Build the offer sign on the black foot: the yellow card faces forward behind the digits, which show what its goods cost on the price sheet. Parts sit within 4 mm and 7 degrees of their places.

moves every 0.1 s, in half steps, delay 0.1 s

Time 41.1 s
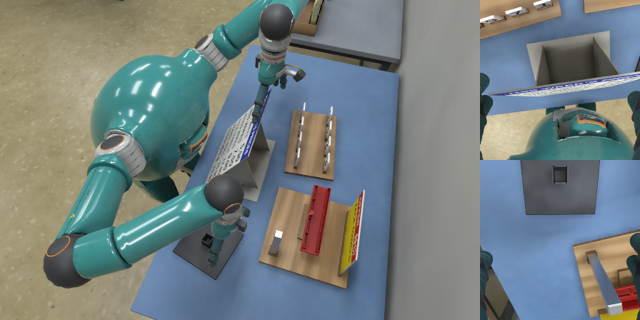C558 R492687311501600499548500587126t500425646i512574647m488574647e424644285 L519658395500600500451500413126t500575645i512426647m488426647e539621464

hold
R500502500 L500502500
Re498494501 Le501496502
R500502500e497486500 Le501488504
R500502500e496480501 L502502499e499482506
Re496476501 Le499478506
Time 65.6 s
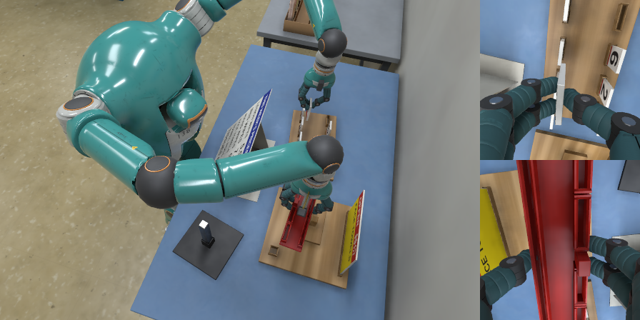C558 R537678327501600500407501536044t500470645i512531646m488531646e463620311 L555688418495600501599505487000t500509645i512493647m488492646e534604484

R401446492501506502500 L438440429500494500500e482460445
R399450501501506502500 L443442425500494500500e480460439
R398452507501504502500 L449440423
R398458513501504502500 L455444424500496503500
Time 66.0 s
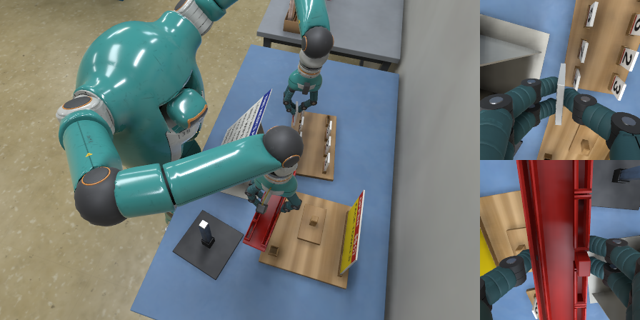C558 R516666324501600500409501540044t500470645i512531646m488531646e444612301 L541676403495600501599505491000t500509645i512493647m488492646e530596473

R401456517501506502500 L463444427498494501500
R398462523501506502500 L473458447
R395470525500506503500 L484474467500498500500
R397486525500506503500e420492489 L493488485
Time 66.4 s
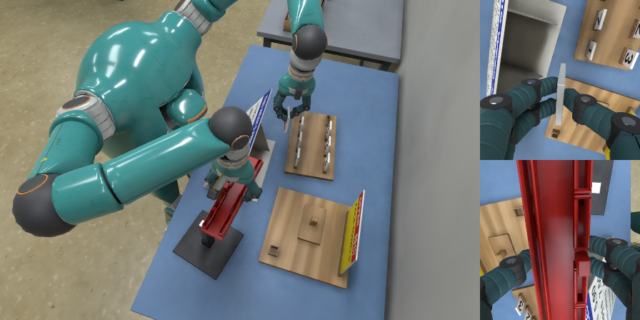C558 R493658327501600500410501544044t500470645i512531646m488531646e425608296 L533665389494600500600506494000t500509645i512493647m488492646e526591461

R402508524502506503500e421498491
R415538522502508503500
R432564518501508502500
R456582512501506502500
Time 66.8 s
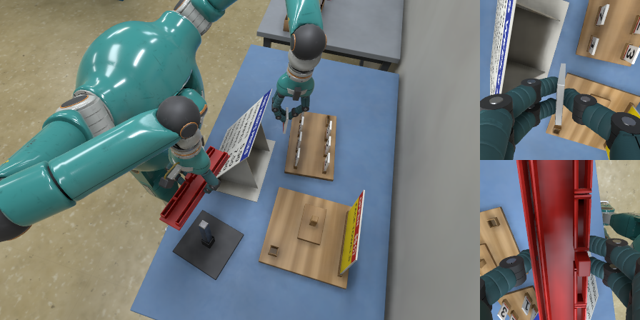C558 R472660332500600500413501549044t500470645i512531646m488531646e409608294 L531663387494600500600506494000t500509645i512493647m488492646e526591459

R475588507501506502500
R487572503
R496544501500502500500
R500520500
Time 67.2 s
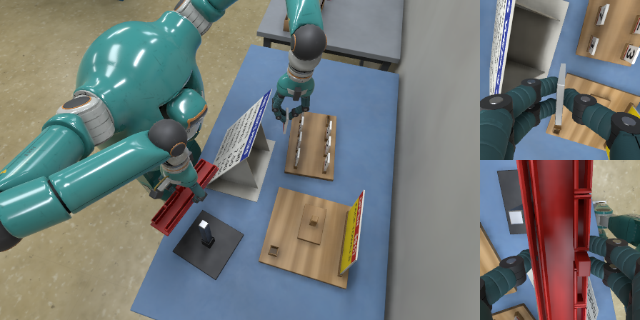C558 R466677334500600500415500552044t500470645i512531646m488531646e405614291 L532664387494600500600506494000t500509645i512493647m488492646e526591459

R500506500 L500500500
hold
hold
R510500490
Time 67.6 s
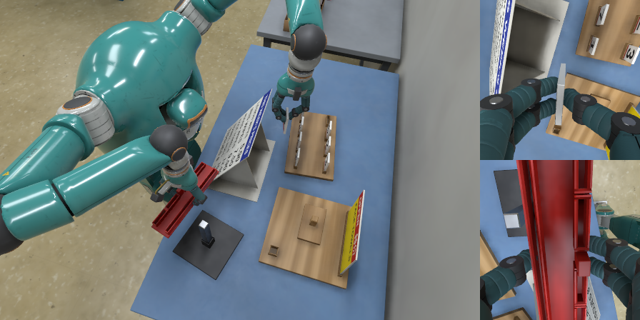C558 R466680334500600500415500553044t500470645i512531646m488531646e405615291 L532664387494600500600506494000t500509645i512493647m488492646e526591459

R520500477
R531502462
R539502453500498500500
R538502452e517500502
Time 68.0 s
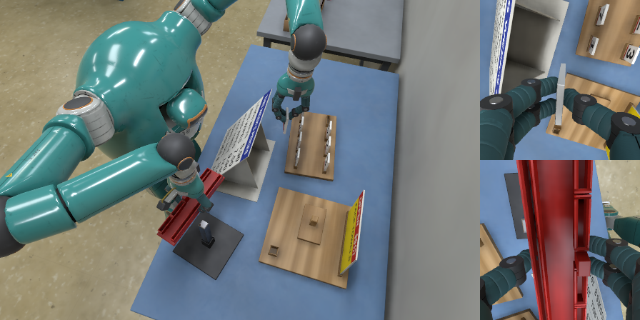C558 R471680328500600500415500553044t500470645i512531646m488531646e406616290 L532664387494600500600506494000t500509645i512493647m488492646e526591459

R535504457
R523510474500500500500
R510516490
R502518496
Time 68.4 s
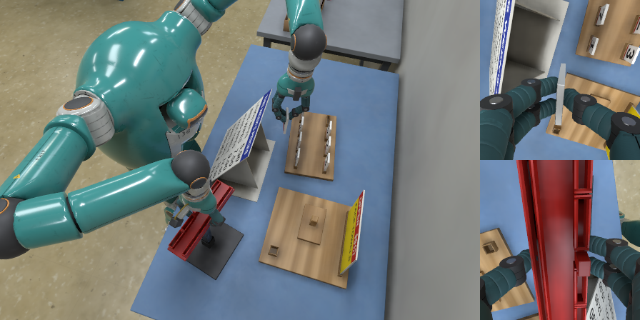C558 R477682321499600501414499552044t500470645i512531646m488531646e409616290 L532664387494600500600506494000t500509645i512493647m488492646e526591459

R500520500
R498528501
R498534501
R500532500
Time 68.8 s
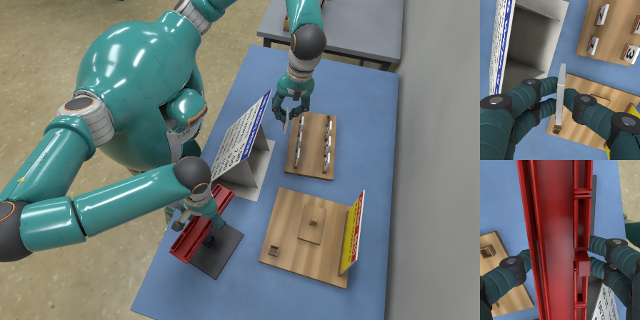C558 R477687321499600500415499552044t500470645i512531646m488531646e410618289 L532664387494600500600506494000t500509645i512493647m488492646e526591459

R500522500
R498512501
hold
hold
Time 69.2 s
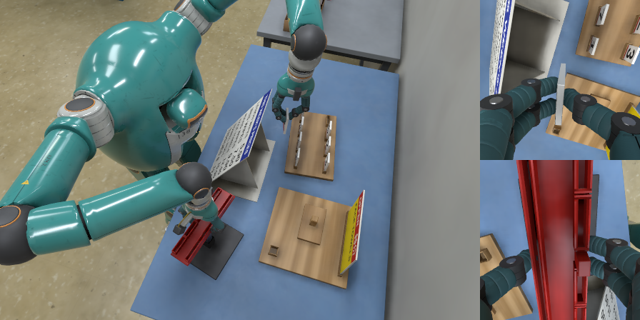C558 R477692321499600501415499552044t500470645i512531646m488531646e410620289 L532664387494600500600506494000t500509645i512493647m488492646e526591459

Rt500525492i500479494m500479494 L503500488
R502498499t500509498i500493499m500493499 L507500474
R502496499t500499500i500501500m500501500 L514502453
Rt500498500i500502500m500502500 L518502442
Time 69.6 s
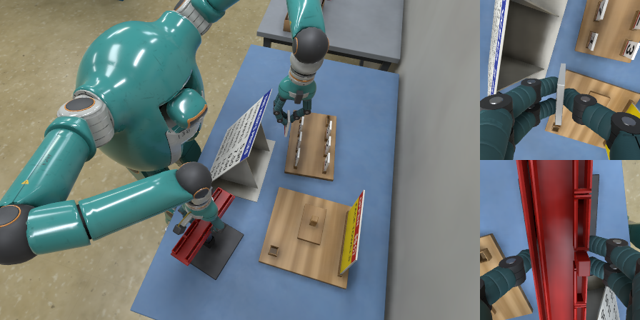C558 R477691321499600500415499552046t500469645i512531647m488531647e410620289 L533663383494600500600506495000t500509645i512493647m488492646e526591457

R500490500t500497500i500503500m500503500 L516500449
R500480500t500497500i500504500m500504500 L511500466
R500466500t500494500i500506500m500505500 L503500482
R496458498i500504500
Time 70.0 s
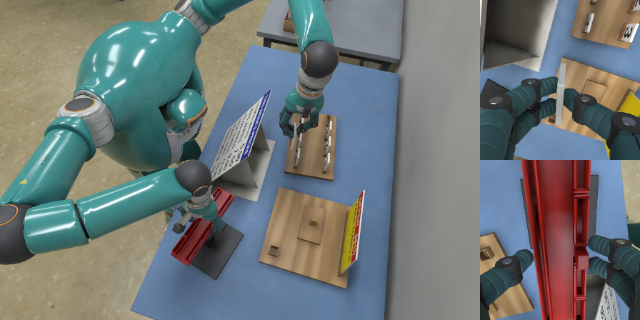C558 R477688321500600501415499552053t500465645i512535647m488535647e410619289 L536664373494600501600506494000t500509645i512493647m488492646e526595446

R487454493
R474456487
R473468486
R481480489 L500498500
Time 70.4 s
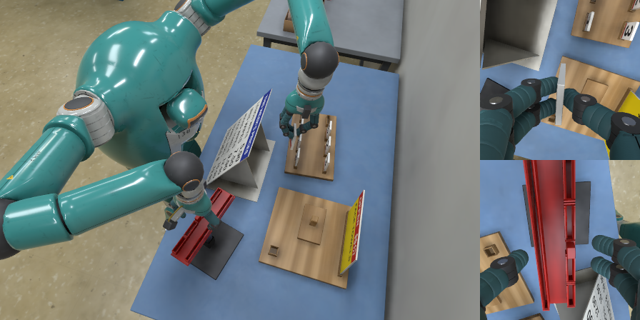C558 R473679319500600500415499552060t500461645i512538647m488538647e405617290 L535664373494600500600506494000t500509645i512493647m488492646e526595446

R491490495
hold
hold
hold
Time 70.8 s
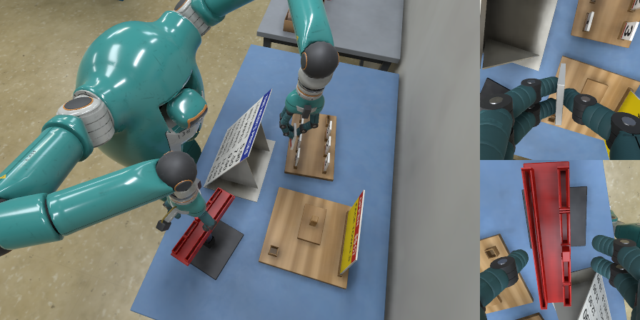C558 R471677318500600501415499552060t500461645i512538647m488538647e402617290 L536664373494600500600506494000t500509645i512493647m488492646e526595446

B500499497
B501495488
B503489474
R497502497 B504482459
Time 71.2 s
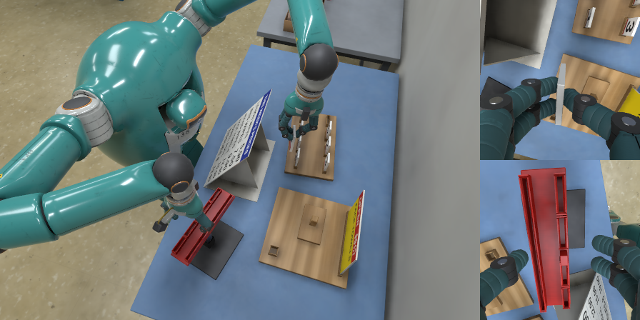C558 R469677316499600500416499554060t500461645i512538647m488538647e400617290 L534663370494600500599506492000t500509645i512493647m488492646e526595444

B505477446
B505473436
B505470430
B506469427
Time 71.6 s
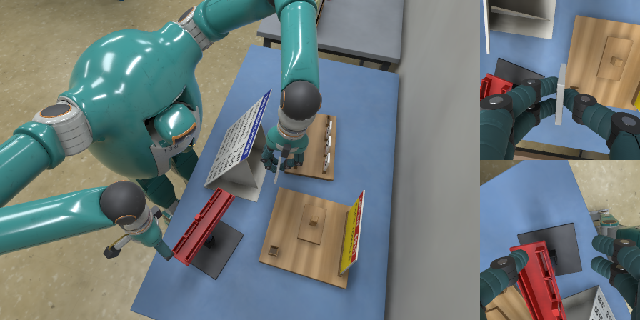C558 R447677301499600501426499567060t500461645i512538647m488538647e377617287 L520664343494600502597506476000t500509645i512493647m488492646e525595420

B506469428
B505471432
B505474439
B504478448
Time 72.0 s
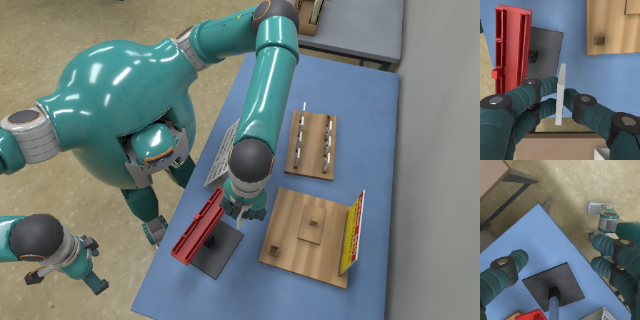C558 R420677288500600501440499580060t500461645i512538647m488538647e345617289 L500664316495600503590506458000t500509645i512493647m488492646e518595387

B503484462
B502490475
B501496490
hold
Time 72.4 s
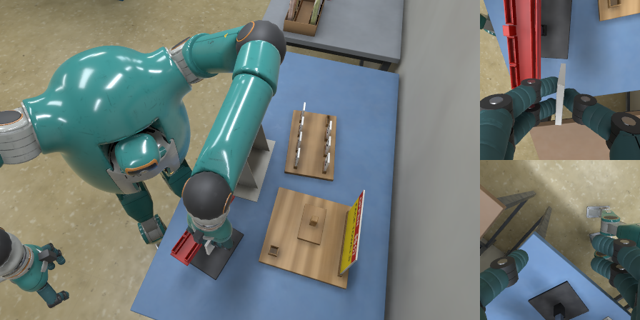C558 R400677283500600501451499587060t500461645i512538647m488538647e327617293 L483664300495600504584506447000t500509645i512493647m488492646e510595369

hold
L488504504 B500500499
L468508509500498500500
L444516516
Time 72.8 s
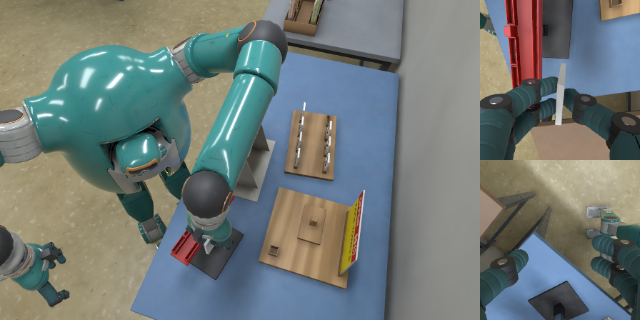C558 R400677284500600501451499587060t500461645i512538647m488538647e326617293 L482664301495600503584506447000t500509645i512493647m488492646e510595369

L427524524500496500500
L419530529502496501500
L422532526502496501500
L441528517
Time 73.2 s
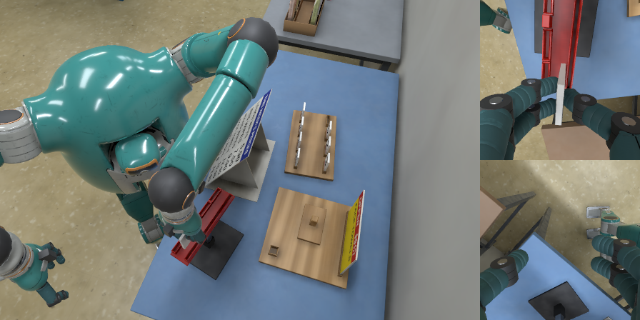C558 R400677284500600501451499587060t500461645i512538647m488538647e326617293 L468669306495600504586506449000t500509645i512493647m488492646e506592368

L466522510500498500500
L487512505
hold
hold
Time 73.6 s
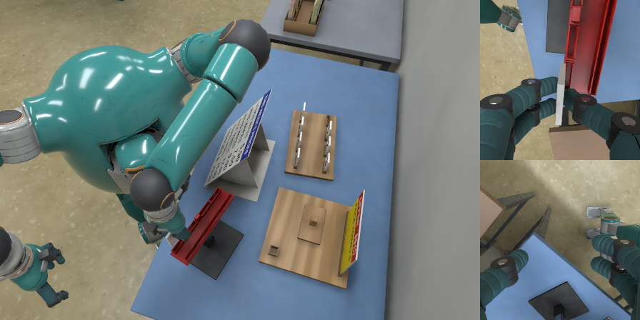C558 R400677284500600501451499587060t500461645i512538647m488538647e326617293 L460674308495600504587506450000t500509645i512493647m488492646e502592365

hold
L502504494500502500500
L504510491498506499500
L506516492499506497500
L502518494
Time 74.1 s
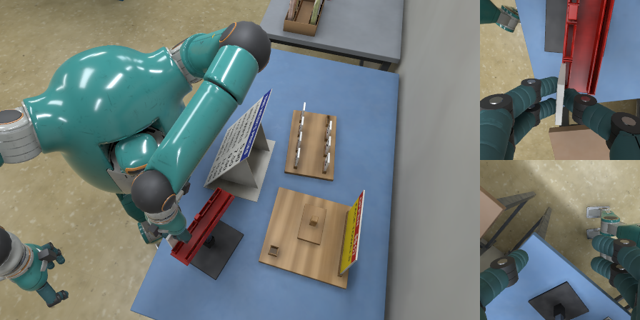C558 R400677284500600501451499587060t500461645i512538647m488538647e326617293 L460675307495600504585506448000t500509645i512493647m488492646e502593365

L502518496
L501518498
L502518501
L502516501500498500500
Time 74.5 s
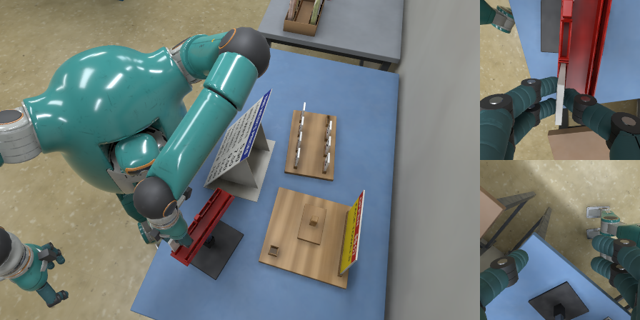C558 R400677284500600501451499587060t500461645i512538647m488538647e326617293 L461678306496600503585505447000t500509645i512493647m488492646e502594363

L500510500
hold
hold
hold
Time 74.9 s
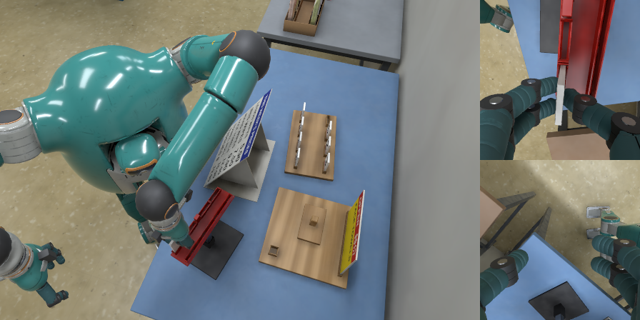C558 R400677284500600501451499587060t500461645i512538647m488538647e326617293 L461681306496600503585505448000t500509645i512493647m488492646e502595363

Lt500485492i500514494m500513494
L500500500t500501500i500501500m500501500
L500498500t500501500i500499500m500499500
L500496500t500502500i500497500m500497500
L500486500t500502500i500496500m500496500
L500476500t500508500i500490500m500492500
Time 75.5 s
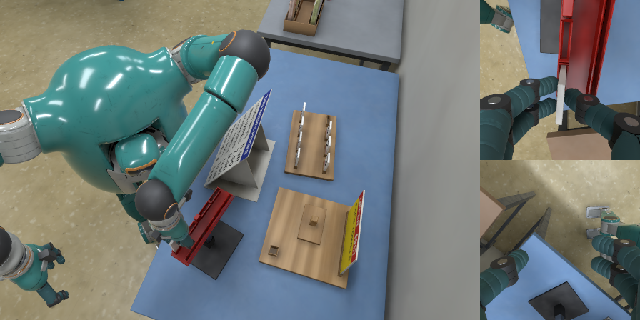C558 R400677284500600501451499587060t500461645i512538647m488538647e326617293 L461680307496600504585505448004t500512645i512491647m488490646e502595363

L504468502t500511500i500488499m500489500
L508468507
L522470526500498500500
L539476548500496500500i500498500e533474552
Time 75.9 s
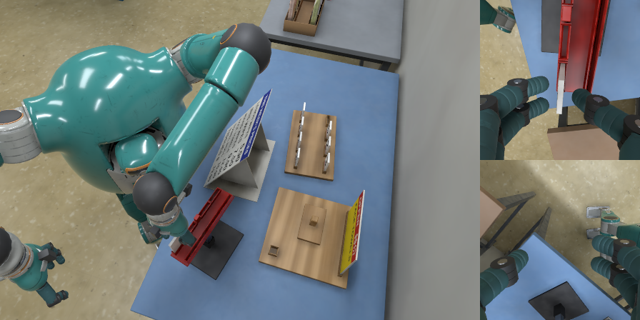C558 R400677284500600501451499587060t500461645i512538647m488538647e326617293 L461674307496600503585505448024t500522645i512480646m488481646e503593365

L554478568500496500500e545472570
L562478580500496500500
L565480583500496500500
L567482584502494501500
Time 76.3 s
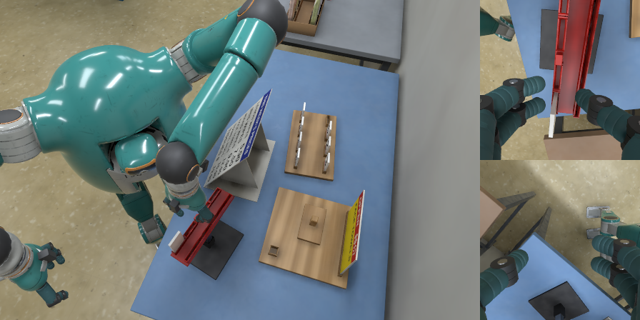C558 R400677284500600501451499587060t500461645i512538647m488538647e326616293 L472669320496600503587505451028t500523645i512478646m488478646e512587379

L567482584502494501500
L567482584
L565484583500496500500e540512603
L565484583e544530603
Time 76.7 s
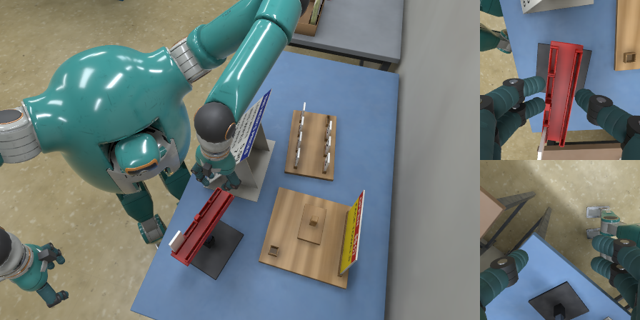C558 R400677284500600501451499587060t500461645i512538647m488538647e326617293 L487665338495600502589505454028t500523645i512478646m488478646e524588401

L567484584503494499500e550550600
L567484584e538552602
L567488584502496501500e532562602
L567486584500496500500e524570600
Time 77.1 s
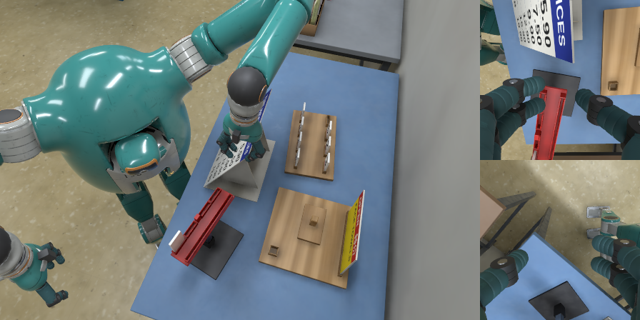C558 R400677284500600501451499587060t500461645i512538647m488538647e326616293 L501662357495600502590505457028t500523645i512478646m488478646e534597424

L567486584501494498500
L567488584503494499500
L567492584503496499500
L569496585503496499500
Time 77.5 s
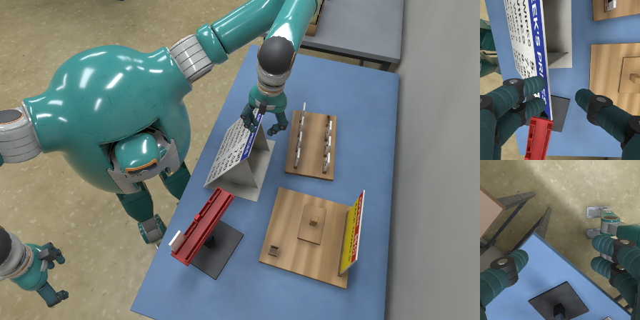C558 R400677284500600501451499587060t500461645i512538647m488538647e326617293 L516659375495600502592506461028t500523645i512478646m488478646e537612445

L569502585501494498500
L567508584500494500500
L568516582502494501500e469554565
L568524582503494499500e458532565
